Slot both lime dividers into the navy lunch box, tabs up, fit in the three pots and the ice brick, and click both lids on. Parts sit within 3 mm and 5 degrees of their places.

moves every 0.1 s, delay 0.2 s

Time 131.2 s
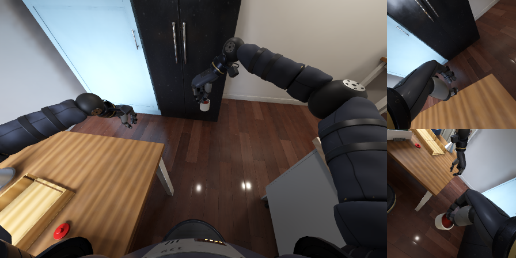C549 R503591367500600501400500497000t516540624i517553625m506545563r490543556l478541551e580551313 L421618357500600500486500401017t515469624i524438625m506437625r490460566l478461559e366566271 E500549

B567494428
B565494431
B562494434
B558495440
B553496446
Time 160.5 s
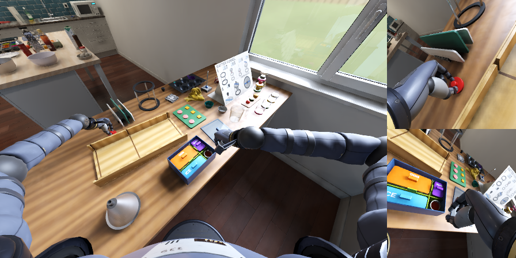C549 R525633332500600500457500590001t515535624i516559625m507544574r490540566l479539559e613572288 L367658379500600500509500400005t515467625i516438626m506456574r490460566l479461560e375582280 E500549

Lt502482493i503517493l501500497
Lm500500497r500500497
Lm500500497r500500497l501499497
Lm500500497r500500497
Lm500500497r500500497
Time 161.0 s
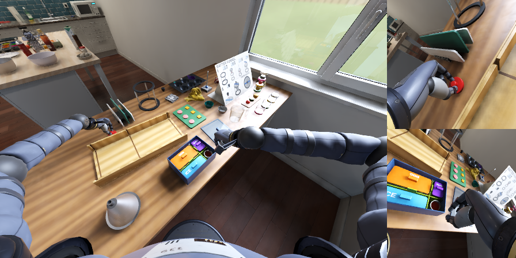C549 R525633332500600500457500590001t515535624i516559625m507544574r490540566l479539559e613572288 L367658379500600500509500400004t515466624i516440625m506456571r490460563l479461557e375582280 E500549

R501499501500501500500 L500498500m500500497r500500497l500500498
R506496507500502500500 L500491500
R513492514500505500500 L500482500m500500497r500499497l500500498
R520486522500514500500e503491499 L500471500
R526482528500523500500e501489502 L502463499m500500497l500499498
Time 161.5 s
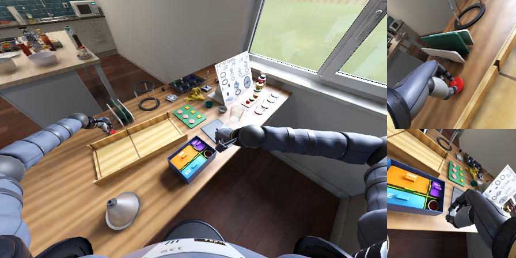C549 R527632334500600500459500591001t515535624i516559625m507544574r490540566l479539559e614571287 L367655379500600500510500400004t515466624i516440625m506456567r490460559l479460553e375581280 E500549

R527481530500528500500 L512460496500503500500
R526482530500529499500 L523461493500506500500m500499498r499499499
R525483528500528499500 L535470490500509500500e490484489
R524483527500525500500 L545481487500511500500
R519487521500517500500 L550490486499513500500r500498499l500499500
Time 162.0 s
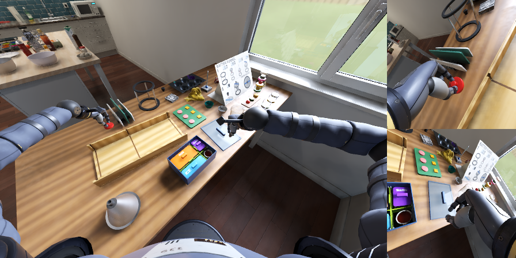C549 R540622349500600500503500600001t515535624i516559625m507544574r490540566l479539559e613567289 L373636377500600500504500400004t515466624i516440625m507455563r490459557l479459551e369573275 E500549

R512492514500510499500 L551494486499515499500
R506496507 L551497485500516499500
L550499485500516499500
L551499485500517500500
L551500486499519500500e504499508
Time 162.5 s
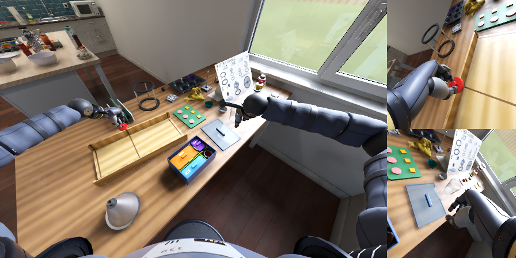C549 R547617357500600500526500597001t515535624i516559625m507544574r490540566l479539559e611565292 L400632369500600500478500402004t515466624i516440625m507455563r490457556l478458551e366570271 E500549

L551500486499519500500
L551500486500519499500
L551500485500520499500
L551500485500521499500
L551500486500520500500
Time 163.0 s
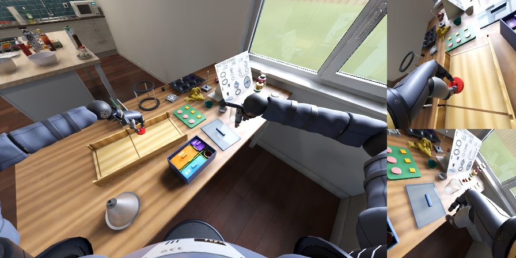C549 R547617357501600500525500597001t515535624i516559625m507544574r490540566l479539559e611565292 L427632361500600500446500416004t515466624i516440625m507455563r490457556l478458551e369571275 E500549

L551500486500520500500
L551500486500520500500e517504521
L551500485499520500500e519503522
L550500485499519500500e522505523
L550500486500519499500e524506523
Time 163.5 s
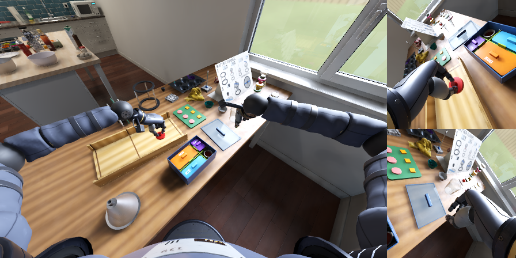C549 R547617357501600500525500597001t515535624i516559625m507544574r490540566l479539559e611565292 L455632354499600500419500442004t515466624i516440625m507455563r490457556l478458551e376575285 E500549

L550500486500518499500
L551499486500517500500
L551500485500517500500
L551500485500516500500
L550500485500514500500
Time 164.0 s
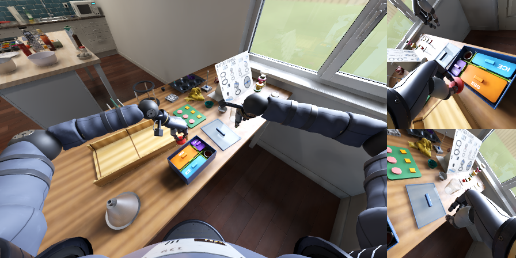C549 R547617357501600500525500597001t515535624i516559625m507544574r490540566l479539559e611565292 L482631346500600500404499473004t515466624i516440625m507455563r490457556l478458551e390578298 E500549

L550500486500513499500e538502519
L547500487500511499500
L542500488500509500500
R500500500 L528504491500505500500
L515506495500502500500
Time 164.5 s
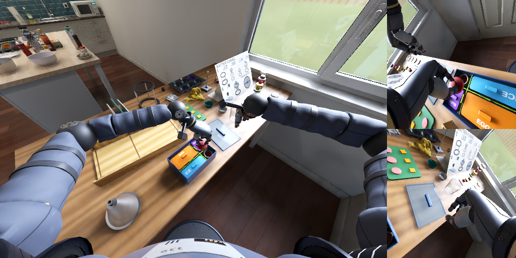C549 R547618357501600500525500597001t515535624i516559625m507544574r490540566l479539559e611565292 L508632338500600499400500497004t515466624i516440625m507455563r490457556l478458551e410580308 E500549

L505505498
hold
hold
hold
L498506501500500498500
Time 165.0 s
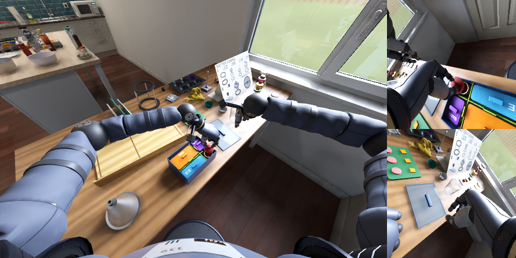C549 R547618357501600500525500597001t515535624i516559625m507544574r490540566l479539559e611565292 L515634337499600499400499500004t515466624i516440625m507455563r490457556l478458551e417582310 E500549

L496513501500501496500
L495518501500501493500
L496519501500500493500
L498518500500500495500
L499514500500500497500
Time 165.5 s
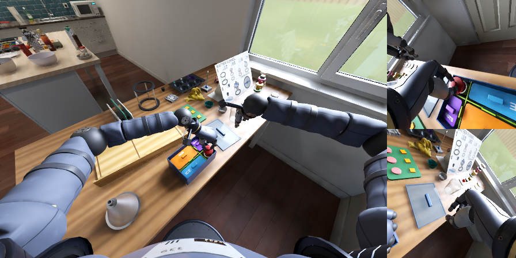C549 R547618357501600500525500597001t515535624i516559625m507544574r490540566l479539559e611565292 L513640337506600499400506501004t515466624i516440625m507455563r490457556l478458551e415586308 E500549

L500510499
L500507500
L500505500
L500503500
L502502499
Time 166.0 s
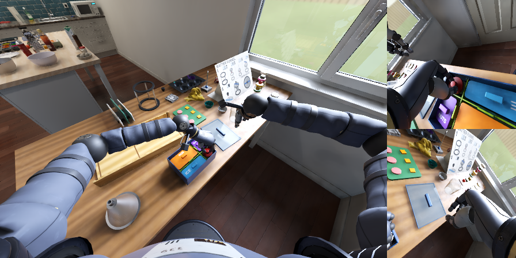C549 R547618357501600500525500597001t515535624i516559625m507544574r490540566l479539559e611565292 L513646337510599499401510501004t515466624i516440625m507455563r490457556l478458551e414591305 E500549

L504501499
L505501500500500505500
L504501500500500509500
L502502500501500507500e510490508
L500503500500500504500
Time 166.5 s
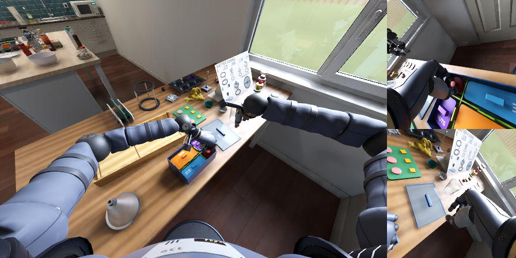C549 R548617357501600500525500597001t515535624i516559625m507544574r490540566l479539559e611565292 L515647337506600499400506501004t515466624i516440625m507455563r490457556l478458551e416591306 E500549

L499502500500500502500
L499502500
hold
hold
L498502499
L496502499
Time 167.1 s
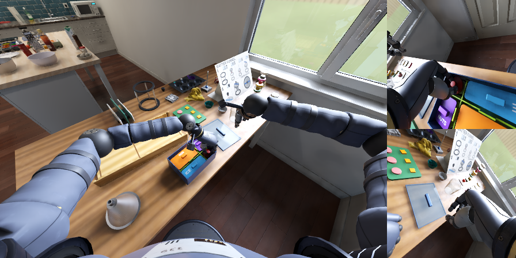C549 R547617358501600500525500597001t515535624i516559625m507544574r490540566l479539559e611565292 L515647337500600499400500501004t515466624i516440625m507455563r490457556l478458551e419588308 E500549

L497504499
L498507499
L499509500
L499512500
L498514500
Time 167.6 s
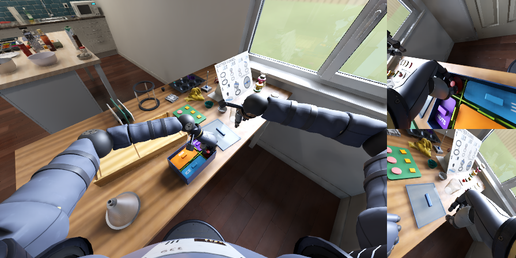C549 R547617358501600500525500597001t515535624i516559625m507544574r490540566l479539559e611565292 L514648337500600500400500501004t515466624i516439625m507455563r490457556l478458551e418589308 E500549

L498515500
L498517500
L498518500
hold
hold
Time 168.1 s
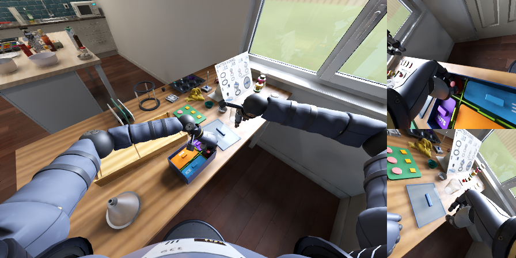C548 R548617358501600500525500597001t515535624i516559625m507544574r490540566l479539559e611565293 L515648338501600500400501501004t515466624i516440625m507455563r490457556l478458551e419589309 E500549

hold
L497512499
L497507499
L498504500
L498501499
L498497499
L498494500
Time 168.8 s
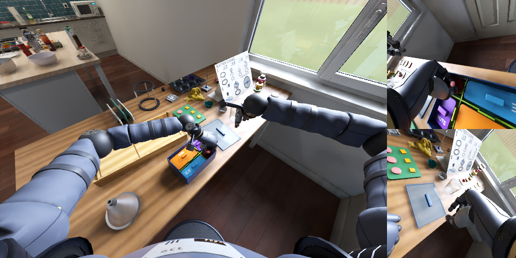C549 R547618357501600500525500597001t515535624i516559625m507544574r490540566l479539559e611565292 L514648337500600499400500501004t515466624i516440625m507455563r490457556l478458551e418589308 E500549

L500490500
L500488500
L500490500
L500493500
hold
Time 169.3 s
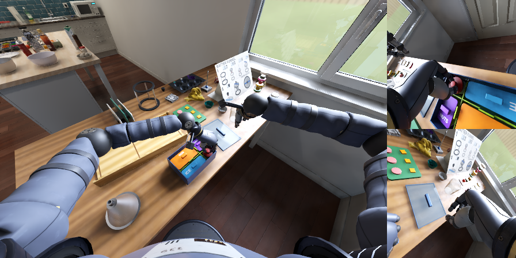C549 R547617357501600500525500597001t515535624i516559625m507544574r490540566l479539559e611565292 L514644337500600499400500501004t515466624i516439625m507455563r490457556l478458551e417587308 E500549

hold
hold
L501507500
L501514500
L501515500
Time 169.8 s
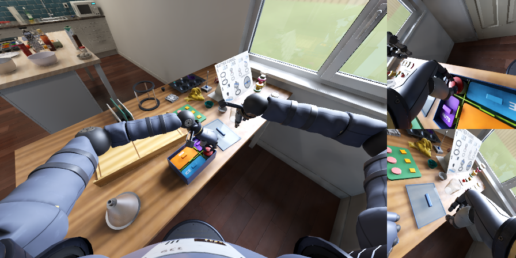C549 R547617357501600500525500597001t515535624i516559625m507544574r490540566l479539559e611565292 L514642337500600499400500501004t515466624i516439625m507455563r490457556l478458551e417587308 E500549

L500510500
L500505500
hold
hold
hold
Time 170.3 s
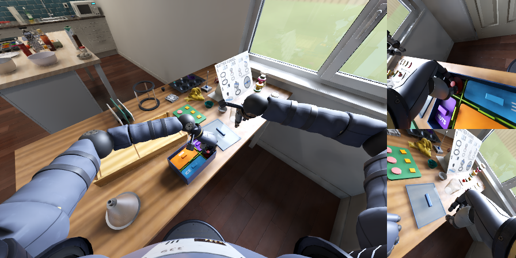C549 R547617357501600500525500597001t515535624i516559625m507544574r490540566l479539559e611565292 L514648337500600499400500501004t515466624i516440625m507455563r490457556l478458551e418589308 E500549

Lt501487496i502513496
L500500499t500496499i500504499
Lt500501500i500499500
Lt500502500i500498500
L500500500t500502500i500497500
Li500498500
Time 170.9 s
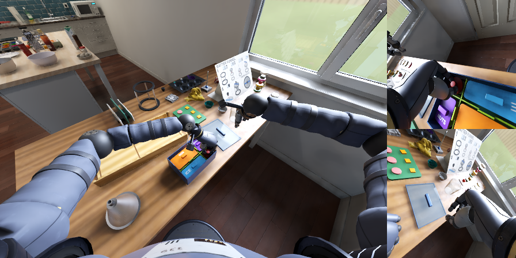C549 R547617357501600500525500597001t515535624i516559625m507544574r490540566l479539559e611565292 L514648337500600499400500501006t515467624i515439625m507455563r490457556l478458551e418589308 E500549

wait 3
Rt500495501i499507502m499500504
Rt500481503i499521503m499504522
Rt500465502i502533502m497525543
Rt500460498i505536498m499548546
Rt500470496i506528496m500556529
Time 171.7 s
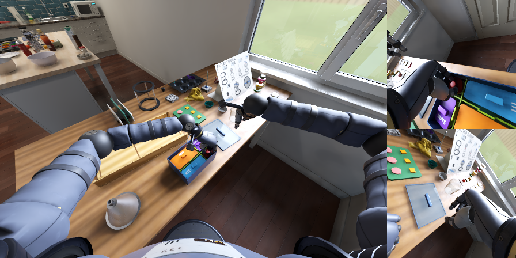C549 R547617357501600500525500597019t515524626i515572628m506544587r490540566l479539559e611565292 L514648337500600499400500501009t515469624i515436625m507455563r490457556l478458551e418589308 E500549

Ri506515496m503536509
Ri504506498m502521500
hold
hold
R497507508500503500500t500506501i501495500m500492499 L500492500e498492503
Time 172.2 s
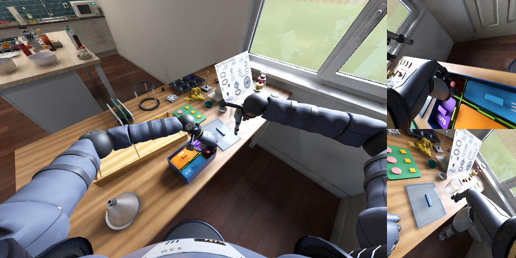C549 R547617357501600500525500597096t515489623i523602625m506603626r490540566l479539559e611565292 L514648337500600499400500501009t515469624i515436625m507455563r490457556l478458551e418589308 E500549

R493514517500508500500t500511501i501490500m500488500 L499483500
R488521525500517500500t500515501m500489500 L493476500
R486525530500527500500t500512500i500496498m500488500e460513530 L484475499t500501500m500502503r500502504l501502502
R486528529501532500500t500512500i500493499m500488500e453515530 L468479498m500501503r500501503l500501503
R487528527501532500500t500512500i500489500m500488500e450518526 L455486496t500502500m500501508r500502507l501502506
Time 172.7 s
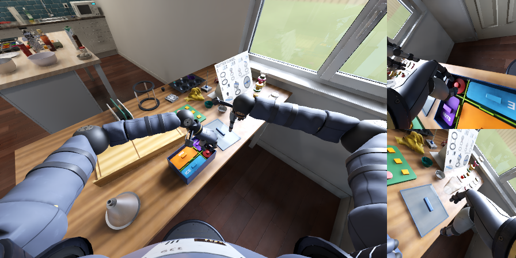C549 R544624365500600499542501591077t515501625i524592626m506594626r490540566l479539559e604568298 L512640337500600500400500501009t515469624i515436625m507455563r490457556l478458551e416585309 E500549

R488532524501528500500t500513500i500488500m500488500e452519520 L450491495m500500505r500500504l500501504
R490534521501523500500t500511500i500489500m500488500 L450494494500500500500i499499500r500500504
R495530514501513500500t500509500i500488500m500488500 L449496495m500500502r500500502l500500502
R498522506t500509500i500488500m500495500 L450497495r500500502
R500512501t500502500i500494500m500495500 L454497495m500500502
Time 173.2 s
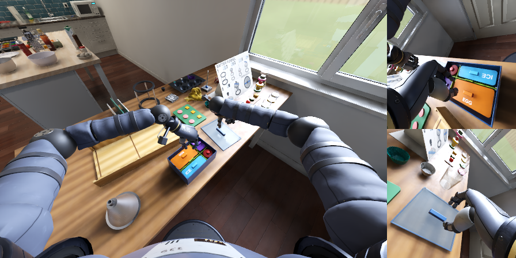C549 R538641379500600500581500559043t515518624i524578626m506575626r490540566l479539560e579578310 L488634334500600500400500500011t515471624i515435625m507457570r490459563l478461557e397581301 E500549

R501504499500500500500t500503500i500496500m500496500 L459497495m499500502r500500502l500500501e472492477
Rt500501500m500498500 L468498497m499500502r500501501e480492483
Rt501506499i499496499m500498499r500500499l500500499 L479499499500500500500m500500502r500501501l501500501
Rt500501500i500499500r500501500l501500500 L490500500i500501500
Rt500501500m500499500r500500501
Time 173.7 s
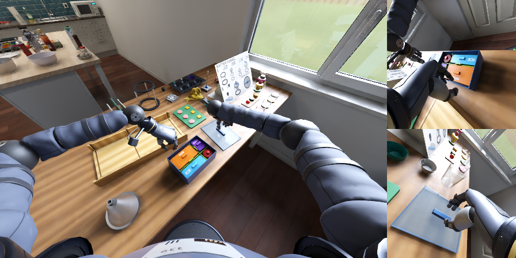C549 R538645379500600500582500558029t515524625i524568626m506568626r490540566l479539559e576581310 L467632333500600500400500500011t515471624i515435625m506457573r490459565l478461559e380578289 E500549

Rr500500501l500500501
R500499500
hold
hold
R500508500
R500517501
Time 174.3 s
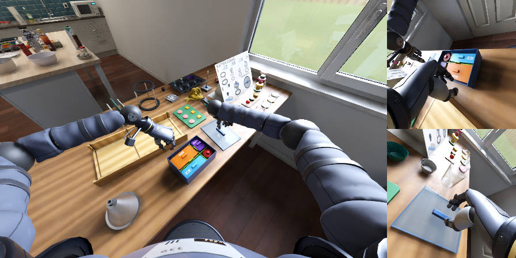C549 R538645379500600500582500558026t515526624i524567626m506567625r490540566l478539560e575581310 L465632332500600500400500501010t515471624i515435625m507457574r490460566l479461559e379577287 E500549

R500522501
R499521501
R500517500
R500511500
R500506499
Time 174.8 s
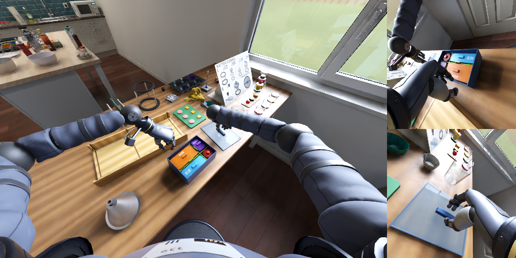C549 R538654380500600500582500558026t515526624i524567626m506567625r490540566l478539560e573585309 L465632332500600500400500501010t515471624i515435625m507457574r490460566l479461559e379577287 E500549

hold
hold
hold
Rt500505500i500494500m500495500
hold
Rt500505500i500494500m500495500
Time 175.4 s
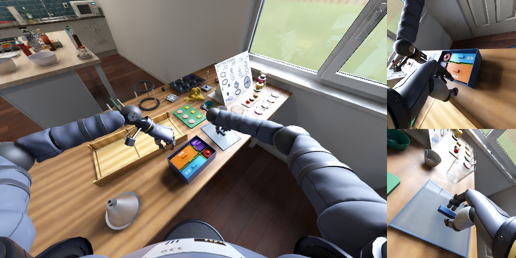C549 R538657380500600500582500558026t515526624i524567626m506567625r490540566l478539560e572586309 L465632332500600500400500501010t515471624i515435625m507457574r490460566l479461559e379577287 E500549

Rt500505500i500494500m500495500
Rt500504500i500494500m500495500
Rt500500499i500497500m500495500
Rt500504499i499496499m500498499
Rt501513496i498494497m500496497r500500498l501500498
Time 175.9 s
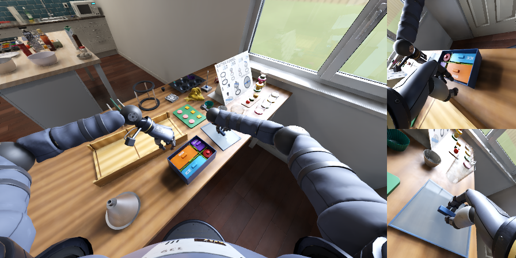C549 R538657380500600500582500558013t515531625i524559626m506560626r490540566l478539560e572586309 L465632332500600500400500501010t515471624i515435625m507457574r490460566l479461559e379577287 E500549

Rt502521493i498491496m500494496r500500497l501500497
R500500500t502522492i498490496m500492496
Rt502521493i498489496r500500497l501500497
Rt502520493r500500497
Rl501500498
Rr500500497l500500498
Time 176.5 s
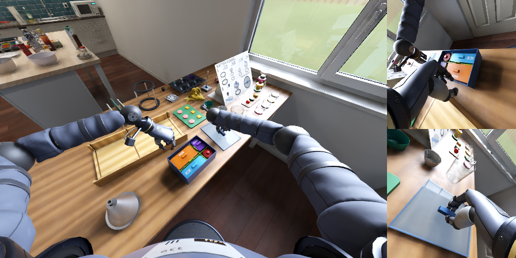C549 R538657380500600500582500558011t515533624i524558626m507559625r490540563l479539557e572586309 L465632332500600500400500501010t515471624i515435625m507457574r490460566l479461559e379577287 E500549

hold
R500495500r500500497l500500498 L495500499
R500487500e503491503 L488500499
R500476500t503520493r500501498l500501498 L478500499
R500467499 L468500500
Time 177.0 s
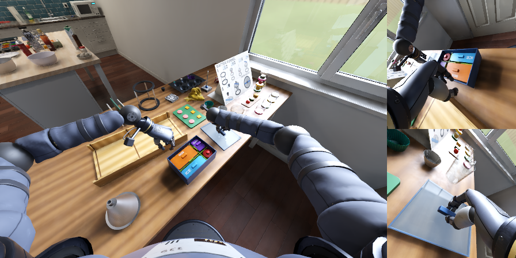C549 R538655380500600500582500558011t515533624i524558626m507559625r491540559l479539553e572586309 L464632332500600500400500501010t515471624i515435625m507457574r490460566l479461559e378577287 E500549

R497460496500497500500 L463500500
R491456490500490500500r499501499l500501499 L465499499
R484462482500482499500e519480499 L472499499
R477474474499475500500e519484497 L480500499
R473485470499470500500r500501499l500501499e518490495 L488500500
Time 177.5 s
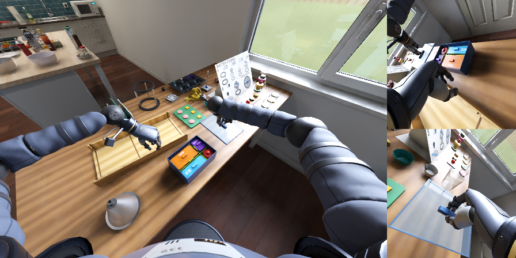C549 R535636377500600501575500566011t515533624i524558626m507559625r490541557l479541552e578578310 L447632332501600500400501500010t515471624i515435625m507457574r490460566l479461559e371575278 E500549

R473492471499469500500e518495493 L494500501
R474497472499469500500e516497493 L499500500
R475500473500469500500e515498493
R476500474500468501500e512497494
R476500474499469500500e511496495
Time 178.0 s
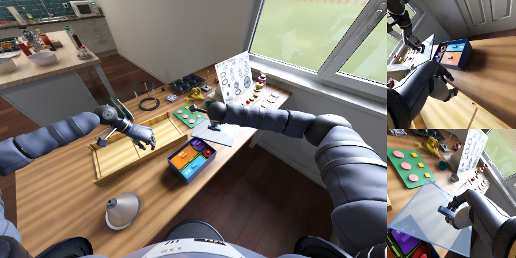C549 R521631362501600500530500596011t515533624i524558626m507559625r490542556l478542551e588573307 L442633332500600500400500501010t515471624i515435625m507457574r490460566l479460559e369574275 E500549

R476499473499469500500e509496496
R475500473500469500500e509497496
R475500472500469501500e506497497
R473499470499469501500
R472499468499471500500
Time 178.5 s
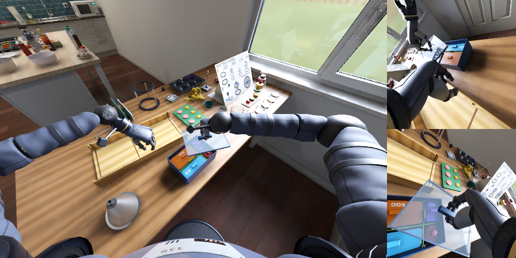C549 R508631348501600500472500596011t515533624i524558626m507559625r490542556l478542551e593571305 L443632332500600500400500501010t515471624i515435625m507457574r490460566l479461559e369574275 E500549

R471500468500474500500
R476503474500481500500
R486506484499490500500
R494506492499496500500
hold
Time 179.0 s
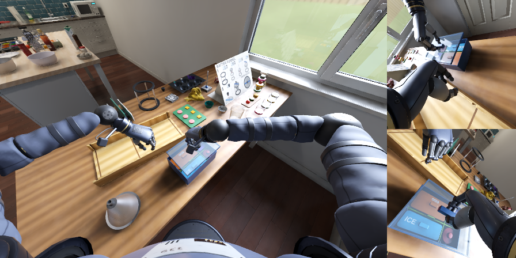C549 R494631332501600500433501574011t515533624i524558626m507559625r490542556l478542551e591571306 L443632332500600500400500501010t515471624i515435625m507457574r490460566l479461559e369574275 E500549

R500501500
hold
hold
R500503499503500502500
R501507497505500503500
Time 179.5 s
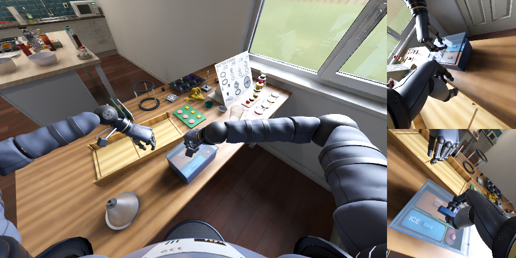C549 R494633331501600499431501573011t515533624i524558626m507559625r490542556l478542551e590572306 L443632332500600500400500501010t515471624i515435625m507457574r490460566l479460559e369574275 E500549

R502509496504501502500e503508496
R501508497e501503499
R500507498e500504499
R499506499e500505499
R500504501e500501500
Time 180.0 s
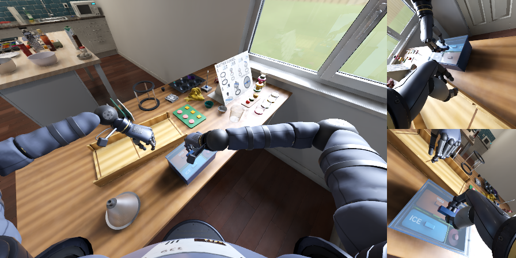C549 R494637330498600505432496573011t515533624i524558626m507559625r490542556l478542551e591575305 L443632332500600500400500501010t515471624i515435625m507457574r490460566l479461559e369574275 E500549

R500502502
R500501504
R500501505
R500501504498500500500
R500501502497500500500
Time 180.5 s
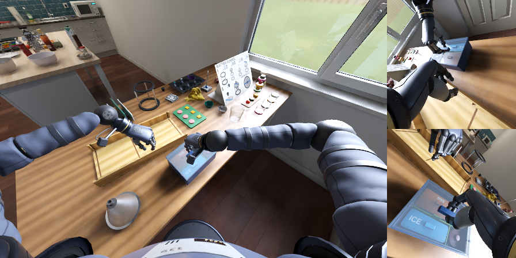C549 R494639331498600504432496573011t515533624i524558626m507559625r490542556l478542551e591576305 L443632332500600500400500501010t515471624i515435625m507457574r490460566l479461559e369574275 E500549

R500501501497500500500t503520493i499490497m499491496r500501500
R500502501
R500504501
R500504500
R500503500
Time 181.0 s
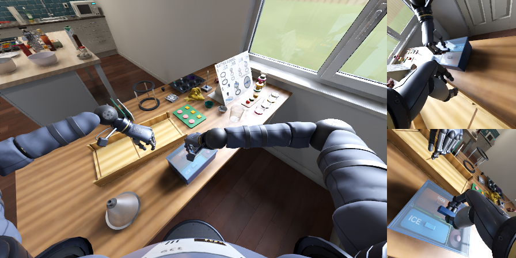C549 R494640332499600500432499573011t515533624i525558626m507559625r490543556l478542551e590575305 L443632332500600500400500501010t515471624i515435625m507457574r490460566l479461559e369574275 E500549

R500503500500500499500
hold
hold
R501506500
R501509500
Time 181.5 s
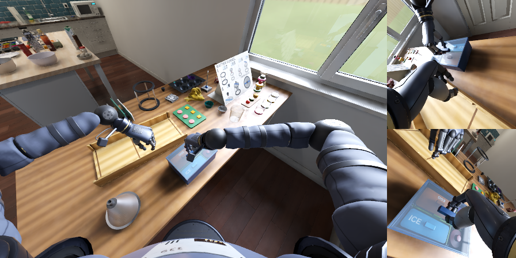C549 R493640332499600501432499573011t515533624i525558626m507559625r490543556l478542551e590576306 L443632332500600500400500501010t515471624i515435625m507457574r490460566l479461559e369574275 E500549

R501511500
R501514500
R501516500t502520493i497490496
R501518500
R501519500
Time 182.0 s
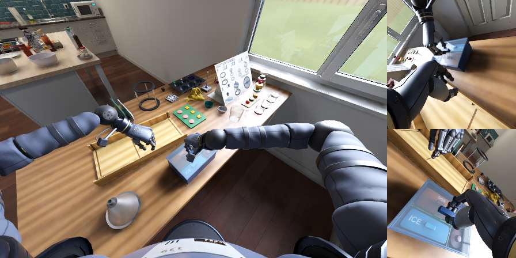C548 R493641333498600502432498573010t515532624i525557626m507558624r490543556l478542551e590577306 L443632332500600500400500501010t515471624i515435625m507457574r490460566l479461559e369574276 E500549

R502520501
R502520501
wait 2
R502513501
R502507501
R502503501
